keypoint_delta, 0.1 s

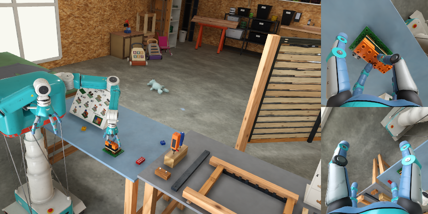R -500 707 1062, 0 100 0, 57 0 82, 126, tips 0 -73 123, 72 0 123, 0 72 123, -72 0 123. L -239 1039 1441, -1 100 0, -57 -1 -82, 18, tips 0 16 123, 75 0 122, 0 -15 123, -75 0 122. Base. Camera 1129, 5 45 89, 99 -10 0

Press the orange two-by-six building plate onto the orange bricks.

R500500500500500500500500500 L499513502509501512492500488t500491495i500500500m500513493r500500500 B500500500
